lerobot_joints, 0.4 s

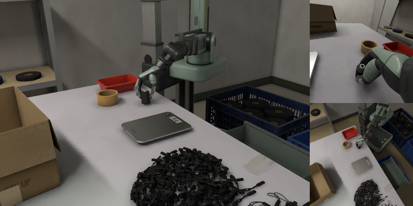R joints 71 95 60 60 -35 -66 94, 171 -639 803, 23 -40 -89, -87 -50 0, 30, tips 15 24 124, 21 68 126, 4 70 126, -12 63 122. Torso joints 420. Camera 1013 -1542 1269, -61 70 -38, 76 65 -3
{"j1.pos": 71.4, "j2.pos": 95.2, "j3.pos": 60.2, "j4.pos": 60.2, "j5.pos": -34.9, "j6.pos": -65.7, "j7.pos": 94.0, "grip.pos": 31, "thumb_x.pos": 15.4, "thumb_y.pos": 23.7, "thumb_z.pos": 124.4, "index_x.pos": 21.2, "index_y.pos": 67.7, "index_z.pos": 125.5, "middle_x.pos": 3.9, "middle_y.pos": 70.1, "middle_z.pos": 125.5, "ring_x.pos": -12.3, "ring_y.pos": 62.7, "ring_z.pos": 121.7, "t1.pos": 419.5}

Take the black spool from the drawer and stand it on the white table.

{"j1.pos": 71.4, "j2.pos": 95.1, "j3.pos": 60.2, "j4.pos": 60.2, "j5.pos": -34.8, "j6.pos": -65.7, "j7.pos": 93.9, "grip.pos": 20, "thumb_x.pos": 15.5, "thumb_y.pos": 29.7, "thumb_z.pos": 124.3, "index_x.pos": 21.2, "index_y.pos": 70.2, "index_z.pos": 125.3, "middle_x.pos": 3.8, "middle_y.pos": 67.7, "middle_z.pos": 124.2, "ring_x.pos": -12.3, "ring_y.pos": 63.7, "ring_z.pos": 121.7, "t1.pos": 419.4}
